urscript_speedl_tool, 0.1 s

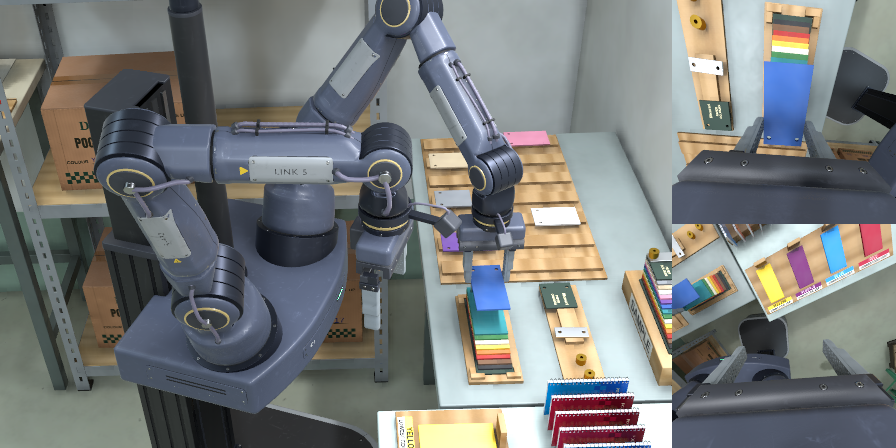R 36 856 966, 0 100 0, -34 0 -94, 110. L 228 1080 1258, 0 100 1, -100 0 -1, 57. Base. Camera 1170, -2 61 80, 100 4 0

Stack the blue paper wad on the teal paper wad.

speedl(in_tool([0.000, 0.000, 0.000, 0.00, 0.00, 0.00]), a=5) # right
rq_move(0) # right
speedl(in_tool([0.003, 0.000, 0.005, 0.00, 0.02, 0.04]), a=5) # left
rq_move(147) # left
set_base([0.000, 0.000, 0.00])
